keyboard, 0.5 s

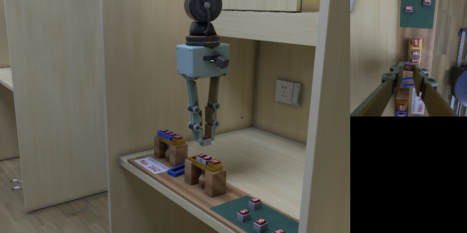R 81 348 1087, 3 100 1, -87 3 -50, 25. Camera 1258, 0 27 96, 100 0 0

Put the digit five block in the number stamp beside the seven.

> a16 f26 s1 q3 x6
